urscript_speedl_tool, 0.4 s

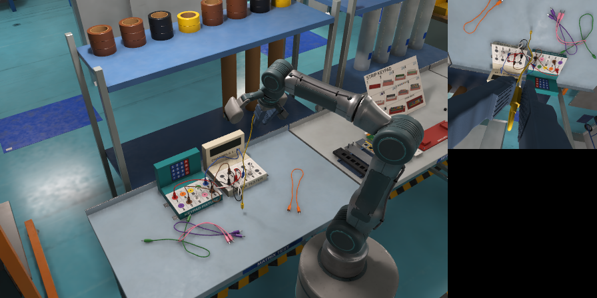R 94 813 1155, -19 92 36, -90 -2 -43, 10. Base. Camera 1347, -2 63 78, 100 3 0

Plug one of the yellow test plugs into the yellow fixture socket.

speedl(in_tool([0.045, 0.018, 0.143, 0.02, 0.00, 0.08]), a=5)
rq_move(254)
set_base([0.000, 0.000, 0.000])
